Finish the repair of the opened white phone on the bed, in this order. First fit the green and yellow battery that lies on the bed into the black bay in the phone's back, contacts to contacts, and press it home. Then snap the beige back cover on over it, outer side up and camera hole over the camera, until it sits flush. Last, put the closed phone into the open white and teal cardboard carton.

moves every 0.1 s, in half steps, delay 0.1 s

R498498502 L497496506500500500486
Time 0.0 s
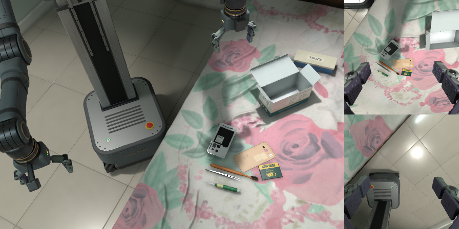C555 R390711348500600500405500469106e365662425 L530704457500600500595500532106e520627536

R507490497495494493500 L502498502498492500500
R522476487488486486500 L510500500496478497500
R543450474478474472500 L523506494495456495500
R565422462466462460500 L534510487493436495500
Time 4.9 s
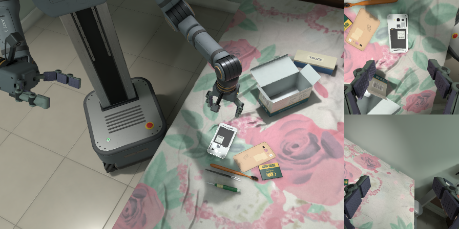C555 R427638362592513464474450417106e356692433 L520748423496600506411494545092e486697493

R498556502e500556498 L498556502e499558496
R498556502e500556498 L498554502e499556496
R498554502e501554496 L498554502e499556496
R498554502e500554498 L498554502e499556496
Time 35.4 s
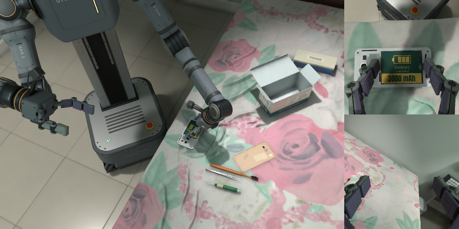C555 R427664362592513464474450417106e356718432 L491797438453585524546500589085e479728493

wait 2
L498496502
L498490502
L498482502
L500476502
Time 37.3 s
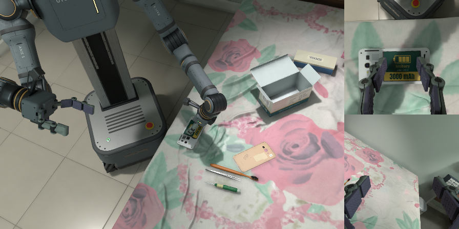C555 R427664362592513464474450417106e356718432 L490794438461590520546501589048e478731499

L496500501491498482460
hold
L498500502
L500504500
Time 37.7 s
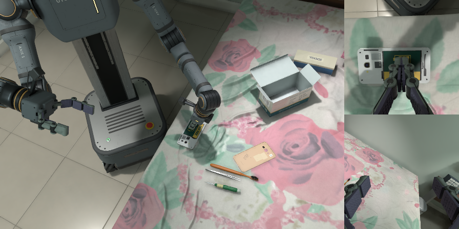C555 R427664362592513464474450417106e356718432 L490794438469594515545501589000e476733504

L500510500
L500514502
L498518502
L498518502
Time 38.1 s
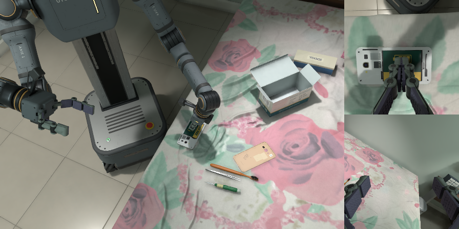C555 R427664362592513464474450417106e356718432 L490796438469594515545501589000e475733504

L498518500
hold
hold
hold
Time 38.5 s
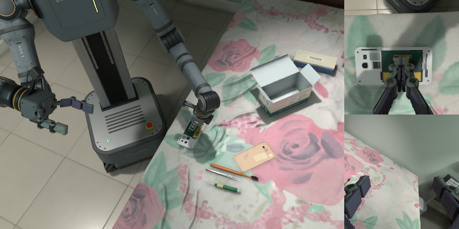C555 R427663362592513464474450417106e356718432 L490797438469594515545500589000e475733503

L498516502
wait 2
L502498502503490496500
L505484505505476493500
L515476510513444484500
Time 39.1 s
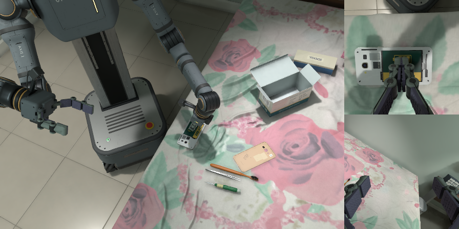C555 R427664362592513464474450417106e356718432 L490797438470594515545500589000e475733503

L524472516518414475500
L527480521521392469500
L529488521520380467500
L529496519517376468500
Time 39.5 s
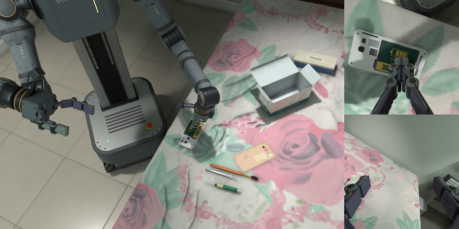C555 R427664362592513464474450417106e357718432 L493794440475596513508489599000e476733508

L530496517515374470500
L528494517511372471500
L525492518508372473500
L523490518504372474500
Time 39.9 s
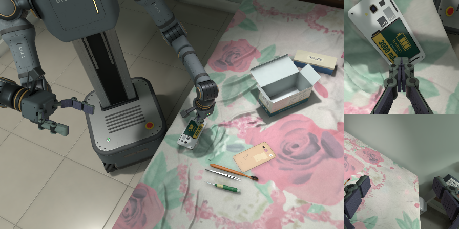C555 R427664362592513464475450417106e356718432 L498793442485599508443485581000e477733514

L522490516502374476500
L518494513499384480500
L516498511497398483500
L511510508496424489500
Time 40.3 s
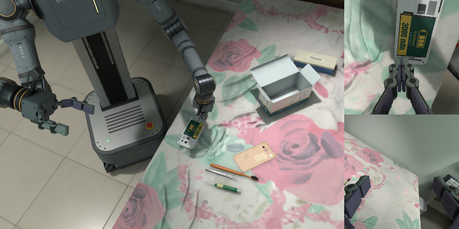C555 R427664362592513464474450417106e356718432 L502792445495600503404494527000e478733520

L505518507497450493500
L501516504
L500510502498488498500
hold
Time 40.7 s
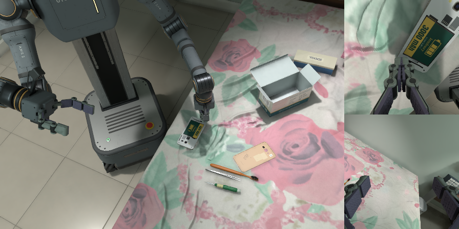C555 R427664362592513464474450417106e356718432 L503794446499600500400499493000e478733523

hold
hold
hold
L502504502
L503510505
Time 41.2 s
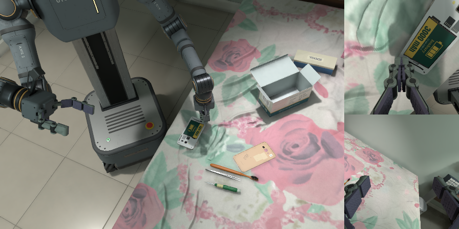C555 R427664362592513464474450417106e356718432 L503795446500600499400500491000e477733523

L503514505502500500500
L501512504502508498500
L500506502500550498500
L498502500500598500500
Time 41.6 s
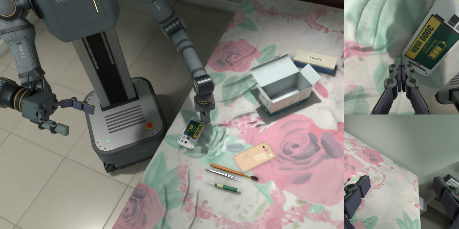C555 R427664362592513464474450417106e356718432 L504797446500600500400500494000e477733523

L500502500500638500500
L500502502500658500500
L500502502500666500500
L498502502500668500500
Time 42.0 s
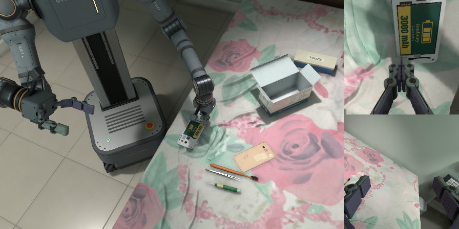C555 R427664362592513464474450417106e357718432 L504797446500600500419500559000e477733523

L497502504502668500500
L497502504502668500500
L499502504502668500500
L499502504502668500500
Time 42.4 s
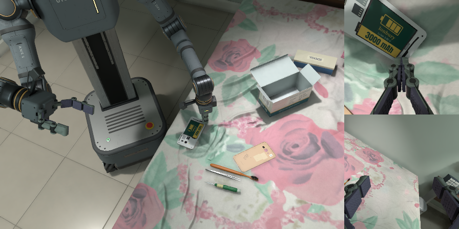C555 R427664362592513464474450417106e356718432 L503797446500600500495500600000e477733523

L499502504502668500500
L499502504500668500500
L500502502500668500500
L500502502500668500500
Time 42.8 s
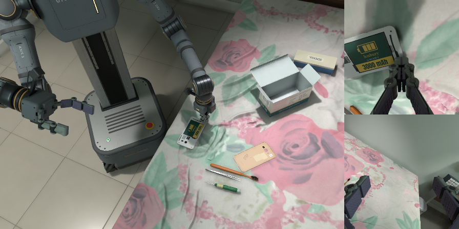C555 R427664362592513464474450417106e356718432 L503797446500600500575500566000e477733523

L500502502502668500500
L501502504502668500500
L501502504502670500500
L501502504500670500500
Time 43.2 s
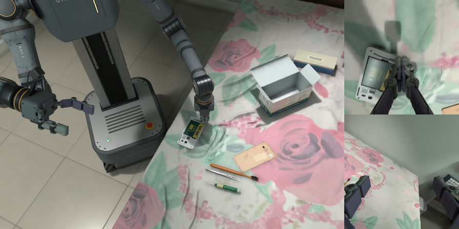C555 R427664362592513464474450417106e357718432 L503797446500600500599500483000e477733523

L501502504500668500500
L501502504500668500500
L499502504500668498500
L500502502500668498500
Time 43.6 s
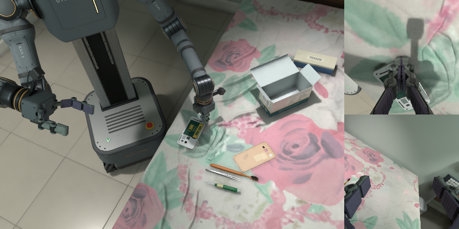C555 R427664362592513464474450417106e357718432 L503797446500600500548500412000e477733523

L500502502500668500500
L500502502500668500500
L499502504500668500500
L501502504500660500500
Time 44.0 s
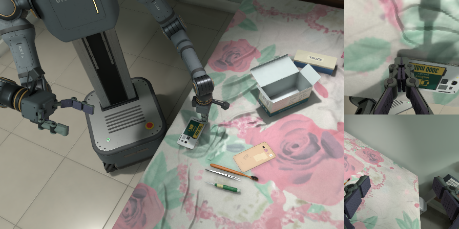C555 R427664362592513464474450417106e357718432 L503797446500600500462500408000e477733523

L501502504500620500500
hold
R500498502
hold
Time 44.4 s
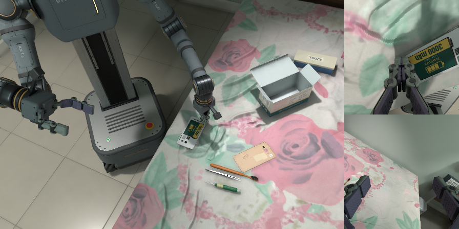C555 R427664362592513464474450417106e356718432 L503797446500600500416500446000e477733523

hold
hold
L499496504
L499490504502492498500
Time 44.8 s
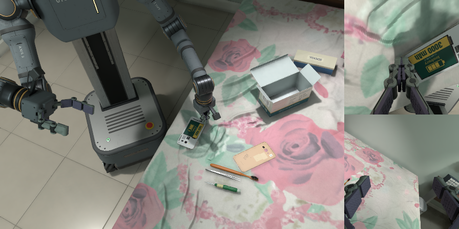C555 R427664362592513464474450417106e357718432 L503797446500600500414499449000e477733523

L499490504500452498500
L498490502500402500500
L498494502500364500500
L498496502500344500500
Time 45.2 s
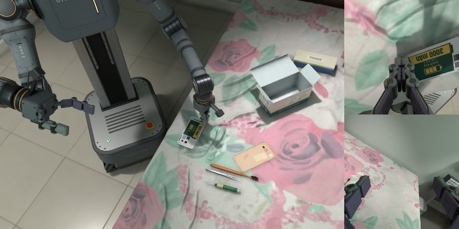C555 R427664362592513464474450417106e357718432 L503796446500600500426500433000e477733523

L500498502500336500500
L500498502500334500500
L500498502500332500500
L498498502500332500500
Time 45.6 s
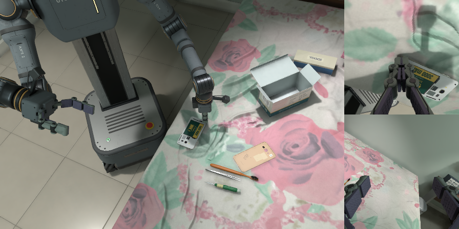C555 R427664362592513464474450417106e357718432 L503796446500600500513500401000e477733523

L498498500500332500500
L498498500500334498500
L500498500500334498500
L500498502500334500500
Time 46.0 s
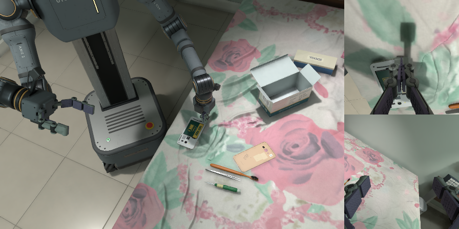C555 R427664362592513464474450417106e357718432 L503796446500600500585500448000e477733523

L500498502500332500500
L500498502500332500500
L498498502500332500500
L498498500500332500500
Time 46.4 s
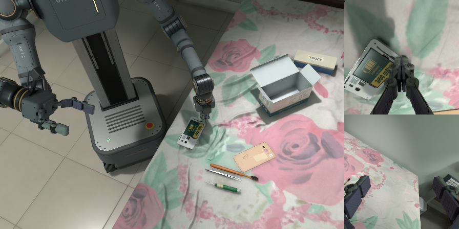C555 R427664362592513464474450417106e357718432 L503796446500600500594500534000e477733523

L498498500500332500500
L500498500500332500500
L500498502500332498500
L500498502500334498500
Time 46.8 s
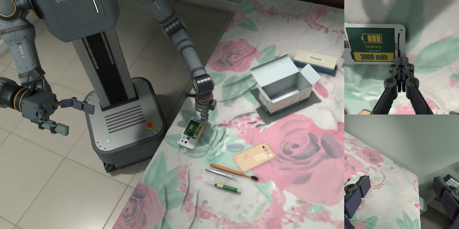C555 R427664362592513464474450417106e357718432 L503796446500600500532500595000e477733523

L500498502500334498500
L498498502498334500500
L500498500498332500500
L500498502498332500500
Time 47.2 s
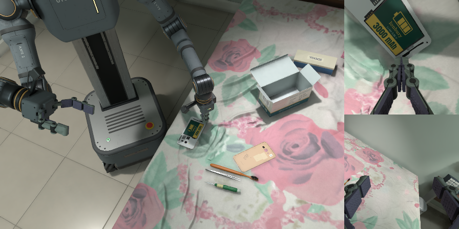C555 R427664362592513464474450417106e357718432 L503796446500600500446500584000e477733523

L500498502500332500500
L498498502500340500500
L498504500500382500500
L498508500500440500500
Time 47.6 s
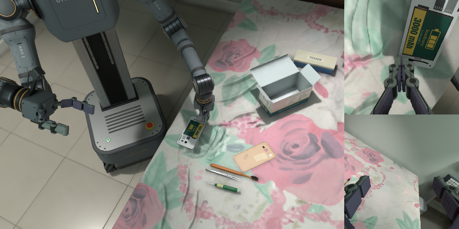C555 R427664362592513464474450417106e357718432 L503796447500600500401500512000e477733523

L500508500500520500500
L500504502500588500500
L500502502500634500500
L500502502500656500500
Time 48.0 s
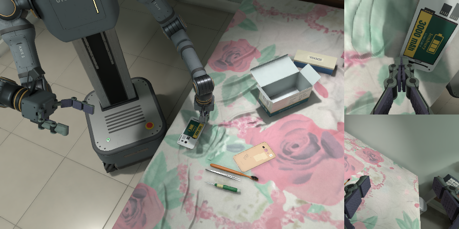C555 R427664362592513464474450417106e357718432 L503797446500600500402500520000e477733523

L500502502500666500500
L498502502500668500500
L498502502500670500500
L497502504500670500500
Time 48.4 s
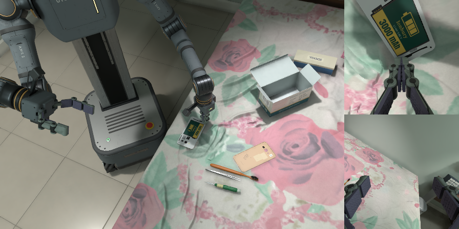C555 R427664362592513464474450417106e357718432 L503797446500600500452500588000e477733523

L499502504500670500500
L499502504502670500500
L499502504502670500500
L499502504502668500500
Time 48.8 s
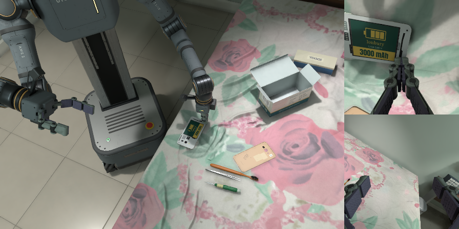C555 R427664362592513464474450417106e357718432 L503797446500600500539500592000e477733523

L500502502500668500500
L500502502500668500500
L499502504500670500500
L499502504502670500500
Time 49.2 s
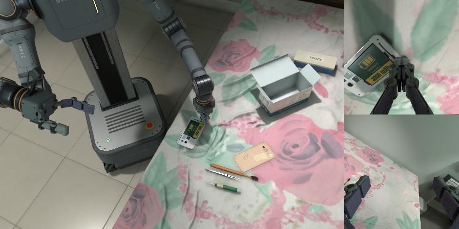C555 R427664362592513464474450417106e357718432 L503797446500600500596500528000e477733523

L499502504502670500500
L499502504502670500500
L499502504500670500500
L499502504500670500500
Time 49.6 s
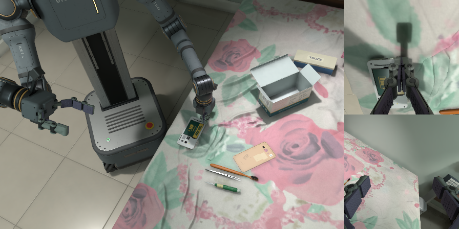C555 R427664362592513464474450417106e357718432 L503797446500600500581500442000e477733523

L499502504500670500500
L499502504500670500500
L499502504500668500500
L499502504500668500500
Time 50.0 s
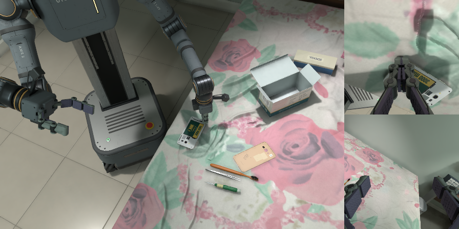C555 R427664362592513464474450417106e357718432 L503797446500600500505500400000e477733523

L499502504500668500500
L499502504500662500500
L498502502500620500500
L498502502500572500500
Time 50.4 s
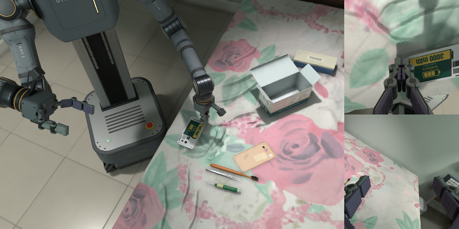C555 R427664362592513464474450417106e357718432 L503797446500600500427500432000e477733523

hold
hold
hold
hold
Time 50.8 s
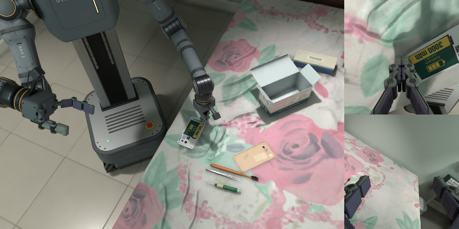C555 R427664362592513464474450417106e357718432 L503797446500600500414500448000e477733523

L499496504
L499492504502492500500
L499490504500452500500
L500492502500402500500
L498494502500364498500
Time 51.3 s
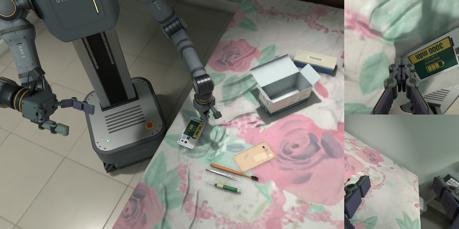C555 R427664362592513464474450417106e357718432 L503796447500600500421500439000e477733523

L498496500500344500500
L498498500500336500500
L500498500500334500500
L500498502500332500500
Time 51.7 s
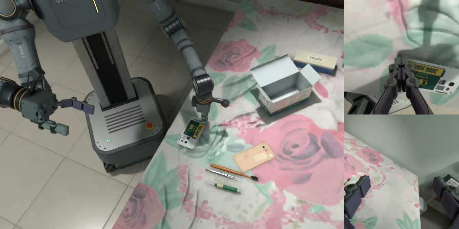C555 R427664362592513464474450417106e357718432 L503796446500600500490500400000e477733523

L500498502500332500500
L498498502500332500500
L498498502500334500500
L498498500500334500500
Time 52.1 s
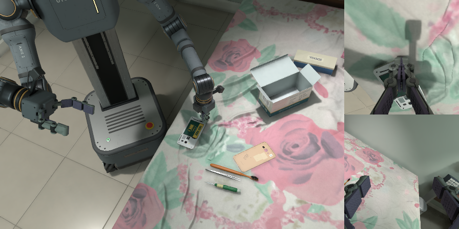C555 R427664362592513464474450417106e357718432 L503796447500600500572500430000e477733523

L500498500500334498500
L500498500500332500500
L500498502500332500500
L500498502500332500500
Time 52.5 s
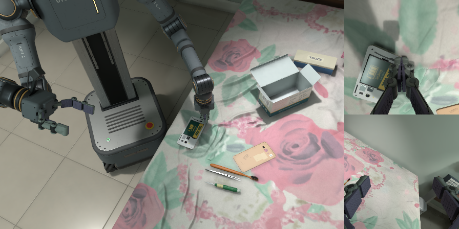C555 R427664362592513464474450417106e357718432 L503796446500600500599500512000e477733523

L500498502500332500500
L498498502500332500500
L498498500500332500500
L498498500500334500500
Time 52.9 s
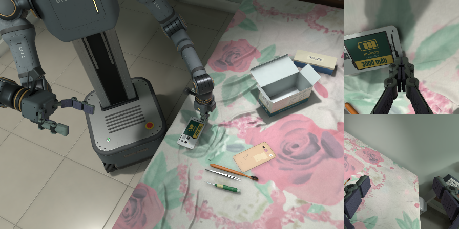C555 R427664362592513464474450417106e357718432 L503796447500600500552500585000e477733523

L500498500500334500500
L500498502500334500500
L500498502500332498500
L500498502500332498500
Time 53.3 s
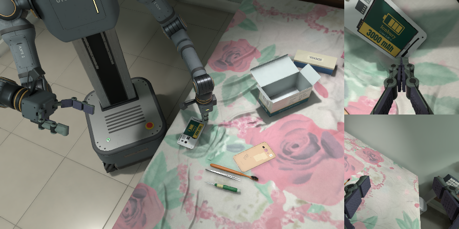C555 R427664362592513464474450417106e357718432 L503796446500600500466500594000e477733523

L498498502500332498500
L498496500498332500500
L498498500498340500500
L500504502500382500500
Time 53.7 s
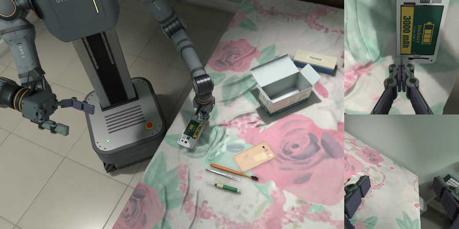C555 R427664362592513464474450417106e357718432 L503796446500600500405500532000e477733523

L500510502500440500500
L500508502500520500500
L500504500500588500500
L500502502500634500500
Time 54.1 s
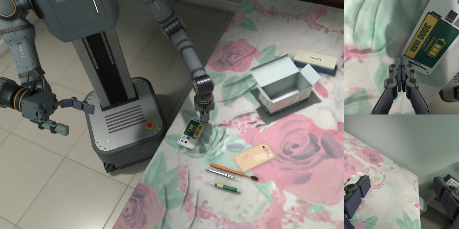C555 R427664362592513464474450417106e357718432 L503797446500600500400500504000e477733523

L500502502500658500500
L498502502500666500500
L498502502500668500500
L498502502500670500500
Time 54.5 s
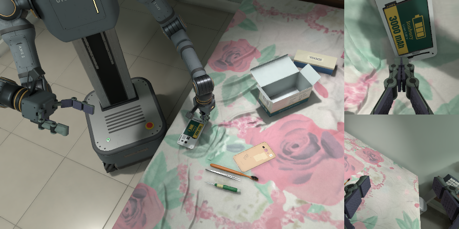C555 R427664362592513464474450417106e357718432 L503797446500600500434500575000e477733523

L497502504500670500500
L499502504502670500500
L499502504502670500500
L499502504502670500500
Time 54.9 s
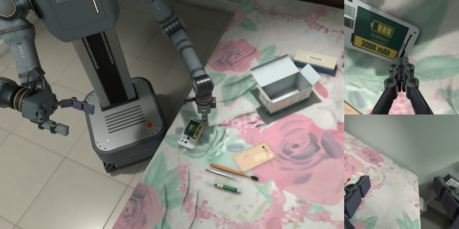C555 R427664362592513464474450417106e357718432 L503797446500600500506500600000e477733523

L500502502502670500500
L499502504502670500500
L499502504500670500500
L499502504500670500500
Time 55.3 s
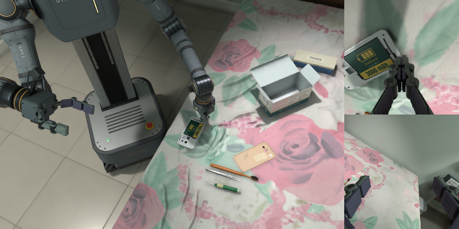C555 R427664362592513464474450417106e357718432 L503797446500600500588500548000e477733523

L499502504500670500500
L500502502502670500500
L498502502502670500500
L498502502502670500500
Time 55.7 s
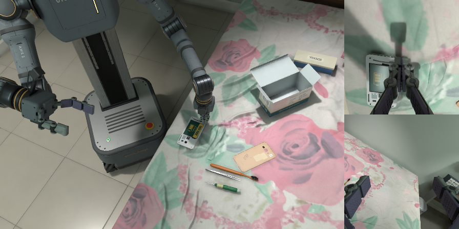C555 R427664362592513464474450417106e357718432 L503797446500600500592500461000e477733523

L497502504500670500500
L499502504500670500500
L499502504500670500500
L499502504500670500500
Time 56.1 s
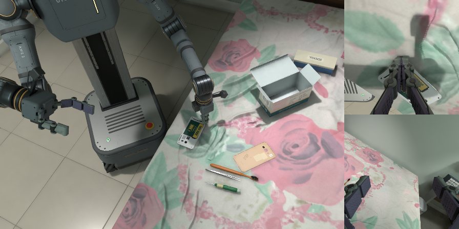C555 R427664362592513464474450417106e357718432 L503797446500600500527500404000e477733523

L499502504500668500500
L499502504500668500500
L499502504502662500500
L499502504502620500500
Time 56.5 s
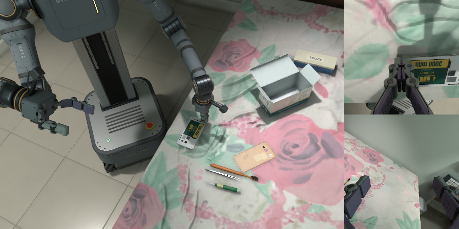C555 R427664362592513464474450417106e357718432 L503797446500600500442500418000e477733523

L500502502500572500500
L500502502500532500500
hold
hold
